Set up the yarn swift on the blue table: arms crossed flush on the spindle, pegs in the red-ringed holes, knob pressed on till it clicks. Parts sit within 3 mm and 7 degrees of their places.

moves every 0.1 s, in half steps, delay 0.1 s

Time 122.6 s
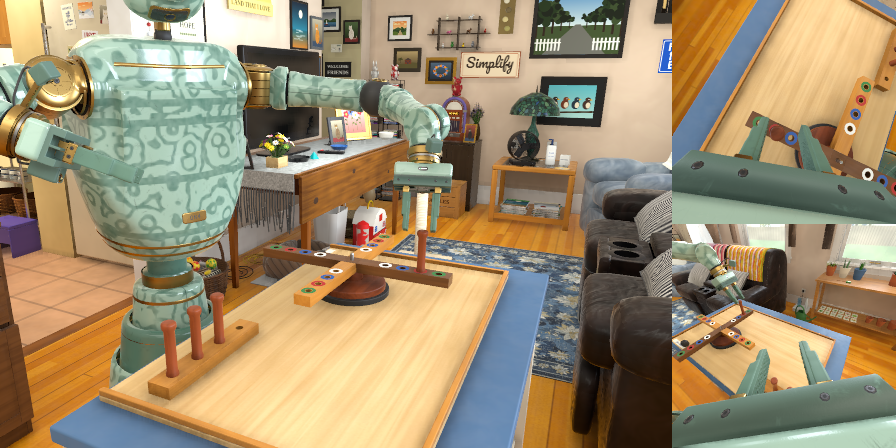C516 R434538428590542510520481404042e318524449 L538572498489587452402499521042e525513594

R506592496505514536500 L435456564489504504500
R507592494505512536500 L429470571489504506500
R507592494505512536500 L428478573487506505500
R508592497505512536500 L427480572487506505500
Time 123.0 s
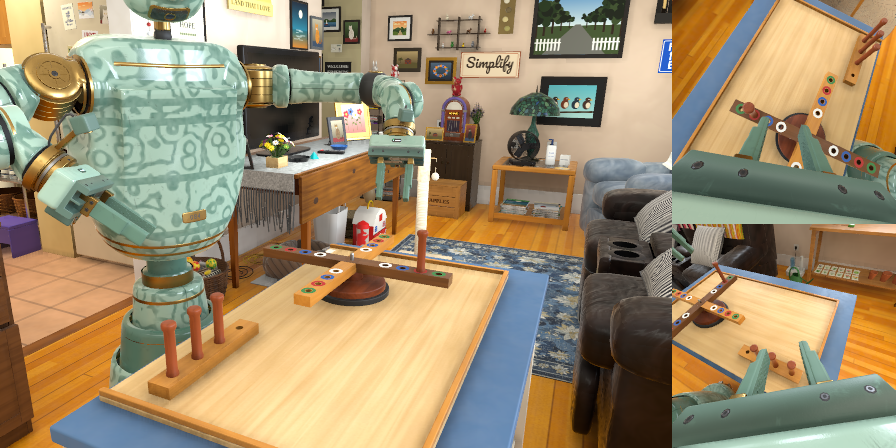C516 R435559427576564505514490402042e325529447 L525560512487583446403500523042e524509613

R506588496506514534500 L428482570487506505500
R504580495505512531500 L434482566489506504500
R504572497504510529500 L439484560489504504500
R503556499502508523500 L453488544491504505500
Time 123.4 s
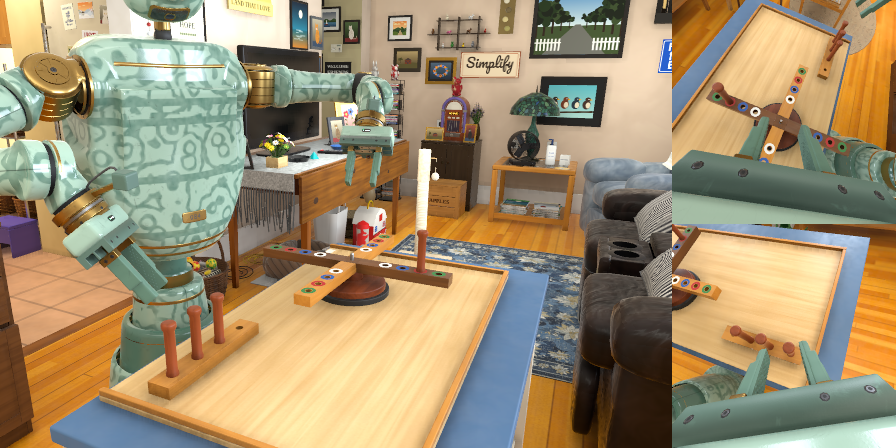C516 R437579426558581502507498400042e335536444 L509556527483577438404500527042e517510633

R503540499501506516500 L467492533
R501520498 L483496517497502501500
R498504499501502503500 L494500504
hold
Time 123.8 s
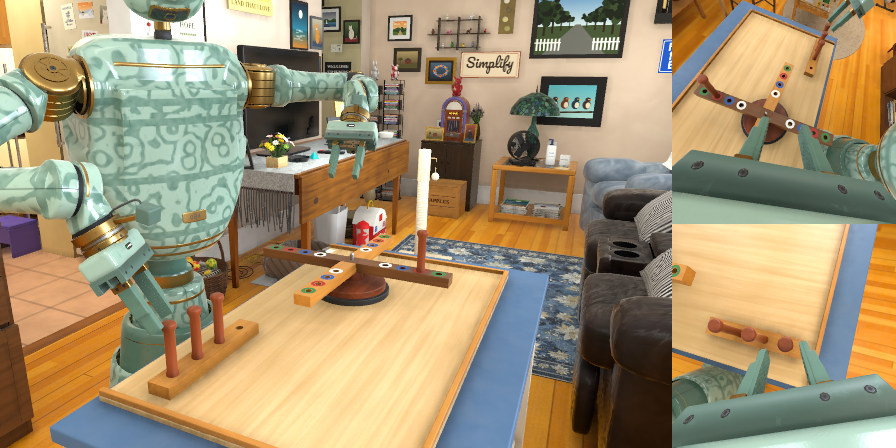C516 R437588425548588501502500400042e341539443 L502554534481574435404500528042e512509642

hold
R509516500
R518536500
R521546499
